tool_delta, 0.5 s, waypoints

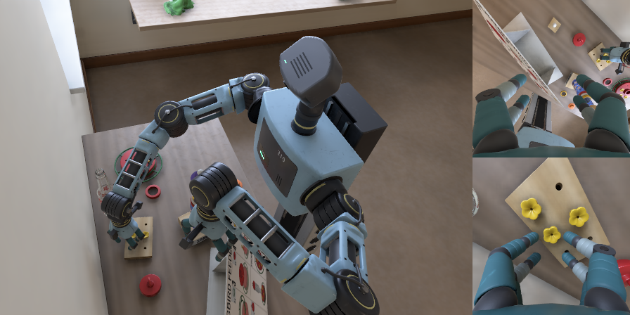R -255 1130 540, 0 100 0, 88 0 -48, 35, tips 18 -25 131, 19 26 131, -19 25 131, -19 -25 131. L 12 754 368, 0 100 0, -81 0 58, 72, tips 19 44 131, 19 -44 131, -19 -44 131, -19 44 131. Base. Camera 1162, 8 77 63, 99 -10 0

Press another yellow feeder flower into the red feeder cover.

R500500501500499500490t501505500i500495500m500495500r500505500 L500500500500500500499t500500500i500500500m500500500r500500500 B500500500
